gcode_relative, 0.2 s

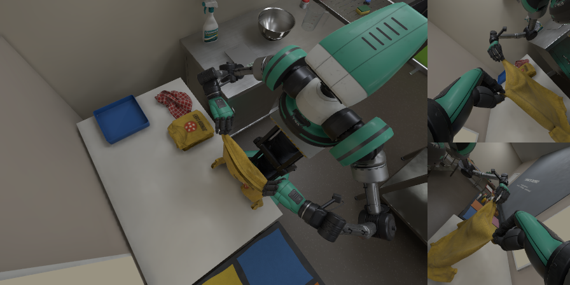R 369 -127 1180, 18 44 -88, 3 89 45, 0, tips 14 41 124, 21 49 125, 7 50 126, -12 47 121, -27 49 109. L 368 151 1180, 18 -44 -88, -4 89 -46, 0, tips 14 -39 125, 22 -52 126, 2 -48 125, -13 -47 122, -28 -49 109. Base. Camera 665 166 1916, -28 -34 -90, -83 55 5

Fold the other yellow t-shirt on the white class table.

T1 G91 G1 X9.2 Y-0.3 Z-11.8 A-0.7 B-0.3 C-0.5 S0.0
T2 G91 G1 X9.4 Y-0.1 Z-12.0 A0.7 B0.2 C-0.1 S0.0
